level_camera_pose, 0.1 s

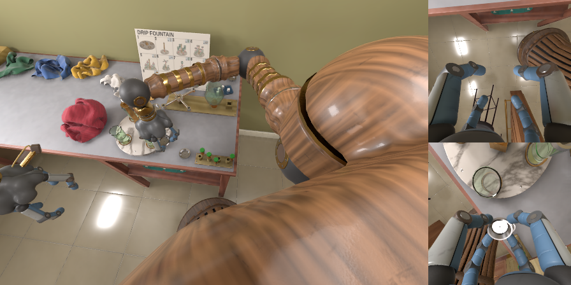R -227 626 343, 0 100 0, 99 0 12, 51, tips 0 -34 179, 35 0 179, 0 37 179, -36 0 179. L -533 559 91, 0 100 0, 83 0 55, 90, tips 0 55 179, 55 0 179, 0 -55 179, -55 0 179. Base. Camera 1608, 0 88 47, 100 0 0
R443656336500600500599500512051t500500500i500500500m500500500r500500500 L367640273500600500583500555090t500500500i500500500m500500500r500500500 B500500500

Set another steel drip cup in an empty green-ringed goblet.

R431652333500600500599500512036t500509497i489500496m500486495r513500495 Li500500501m500500501r500500501
